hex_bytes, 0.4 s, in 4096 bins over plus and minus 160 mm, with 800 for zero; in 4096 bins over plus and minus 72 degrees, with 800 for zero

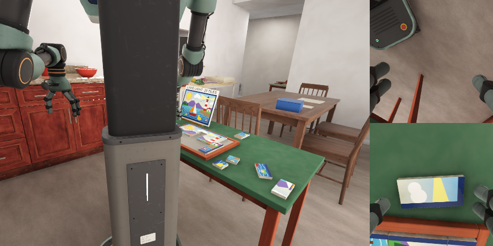R -61 379 1181, 0 100 0, 60 0 80, 105, tips 0 -61 146, 12 61 146, -12 60 147. L -506 237 787, 0 100 0, -99 0 13, 103, tips 0 61 145, 12 -59 147, -12 -59 147. Base. Camera 422, 2 32 95, 100 -5 0

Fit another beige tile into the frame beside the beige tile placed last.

80A7FC92C80080080046D8008118008007BA7FF8007BD7FF8008008008008008002DB800800800800800800800800800800800800
